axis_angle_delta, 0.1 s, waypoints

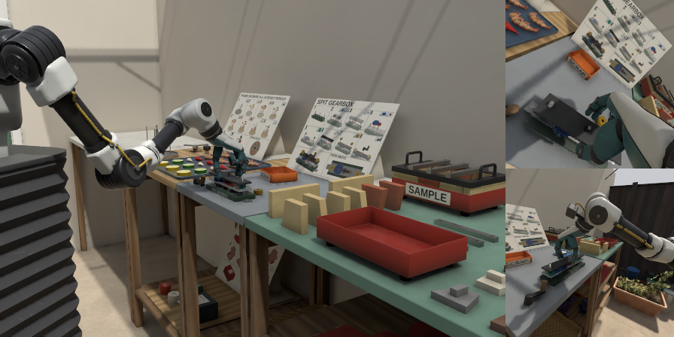R 561 -369 65, 0 0 -100, 80 -59 0, 52, tips 15 13 124, 24 80 126, 6 80 125, -10 40 66, -21 39 59. Base. Camera -784 -1014 386, 90 38 -20, 38 -92 -1

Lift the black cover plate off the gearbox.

position: 0.0 0.0 -0.8; rotation: 0.01 -0.75 0.66 0.3; gripper: 3.6; thumb: 0.0 0.7 0.0; index: 0.0 -1.0 0.0; middle: 0.0 -0.9 0.0; ring: 0.0 0.0 0.0; little: 0.0 0.0 0.0
base: 0.0 0.0 0.0
